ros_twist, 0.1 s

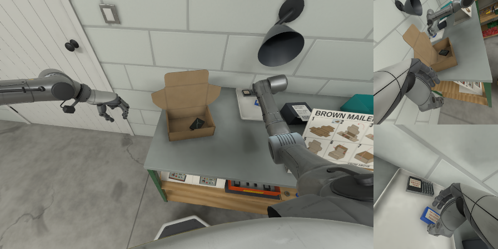R 703 -626 814, 0 -1 -100, 78 -63 1, 48, tips 14 20 134, 26 83 135, 6 85 135, -11 43 71. L 610 176 964, 0 0 -100, -29 96 0, 34, tips 14 -25 134, 25 -76 136, 7 -76 135, -11 -43 72. Base. Head -13 51. Camera 131 -18 1442, 61 -14 -78, -23 -97 0

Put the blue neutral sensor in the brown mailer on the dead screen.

right_twist: {linear: {x: 0.002, y: 0.000, z: -0.015}, angular: {x: 0.00, y: 0.00, z: 0.00}}
right_gripper: {position: 0.049}
right_thumb: {thumb_x: 0.004, thumb_y: -0.026, thumb_z: 0.003}
right_index: {index_x: 0.000, index_y: 0.000, index_z: 0.000}
right_middle: {middle_x: 0.000, middle_y: 0.000, middle_z: 0.000}
right_ring: {ring_x: 0.000, ring_y: 0.000, ring_z: 0.000}
left_twist: {linear: {x: 0.000, y: 0.000, z: 0.000}, angular: {x: 0.00, y: 0.00, z: 0.00}}
left_gripper: {position: 0.034}
left_thumb: {thumb_x: 0.000, thumb_y: 0.000, thumb_z: 0.000}
left_index: {index_x: 0.000, index_y: 0.000, index_z: 0.000}
left_middle: {middle_x: 0.000, middle_y: 0.000, middle_z: 0.000}
left_ring: {ring_x: 0.000, ring_y: 0.000, ring_z: 0.000}
cmd_vel: {linear: {x: 0.000, y: 0.000}, angular: {z: 0.00}}
head: {pan: 0.00, tilt: 0.00}
